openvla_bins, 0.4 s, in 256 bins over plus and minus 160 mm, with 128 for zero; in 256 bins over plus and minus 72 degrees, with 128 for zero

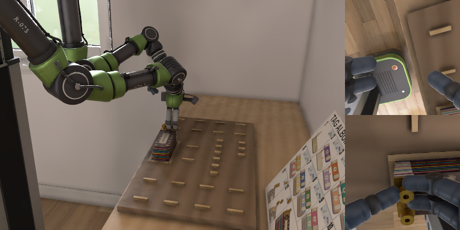R 4 48 1236, -2 94 35, -17 34 -93, 3, tips 0 -10 128, 12 9 129, -12 11 130. L -43 -84 1427, -1 93 37, 84 21 -51, 53, tips 0 36 133, 12 -35 134, -12 -35 134. Base. Camera 583, 1 -93 -37

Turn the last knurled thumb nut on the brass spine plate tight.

128 127 128 128 148 136 23 128 120 131 128 136 130 128 137 131 128 128 128 128 128 128 108 128 128 128 128 128 128 128 128 128 128 128 128
